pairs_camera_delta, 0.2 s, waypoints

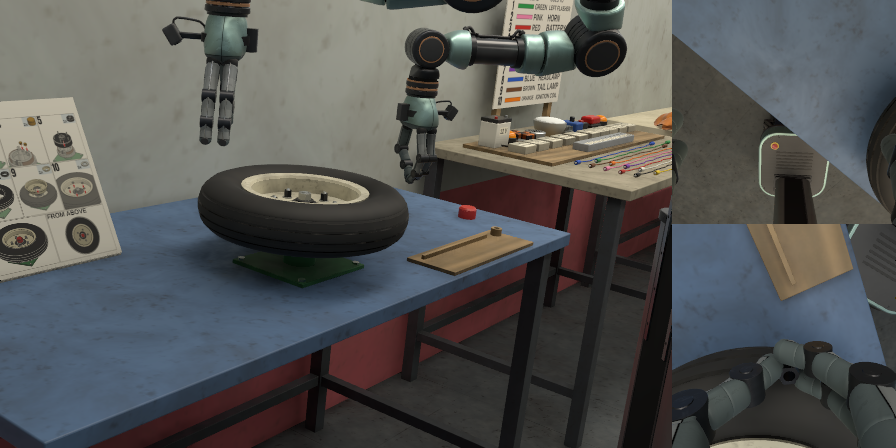R 143 -96 1686, -9 96 27, 51 28 -82, 0, tips 0 -9 144, 12 2 144, -12 14 147. L -157 -136 1221, -9 96 27, -1 -27 96, 126, tips 0 75 145, 12 -74 147, -12 -74 147. Base. Camera 528, 9 -96 -27

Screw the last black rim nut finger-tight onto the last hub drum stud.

R: position x=-46 y=-5 z=-31 rotation rx=+1.2 ry=-12.9 rz=-3.7 thumb thumb_x=+0 thumb_y=+7 thumb_z=-3 index index_x=+0 index_y=-1 index_z=+0 middle middle_x=+0 middle_y=-9 middle_z=-4 | L: position x=+0 y=+0 z=+0 rotation rx=+0.1 ry=+0.0 rz=+0.0 | base forward=+0 left=+0 turn_left=+0.0
